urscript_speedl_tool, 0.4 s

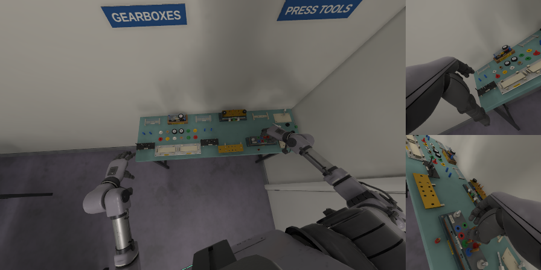R 394 820 299, -8 99 7, -64 -11 76, 20, tips 15 29 125, 22 64 125, 5 64 125, -11 40 66, -27 38 59. L -354 701 108, 1 97 23, 10 23 -97, 96, tips 15 12 123, 26 -105 124, 5 -106 125, -16 -106 122, -40 -102 103. Base. Camera 933, 0 93 36, 100 0 0

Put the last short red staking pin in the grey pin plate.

speedl(in_tool([0.028, -0.021, 0.007, 0.06, 0.05, -0.68]), a=5) # right
rq_move(203) # right
set_thumb([0.000, 0.000, 0.000]) # right
set_index([0.000, 0.000, 0.000]) # right
set_middle([0.000, 0.000, 0.000]) # right
set_ring([0.000, 0.000, 0.000]) # right
set_little([0.000, 0.000, 0.000]) # right
speedl(in_tool([0.000, 0.000, 0.000, 0.00, 0.00, 0.00]), a=5) # left
rq_move(0) # left
set_thumb([0.000, 0.000, 0.000]) # left
set_index([0.000, 0.000, 0.000]) # left
set_middle([0.000, 0.000, 0.000]) # left
set_ring([0.000, 0.000, 0.000]) # left
set_little([0.000, 0.000, 0.000]) # left
set_base([0.000, 0.000, 0.000])
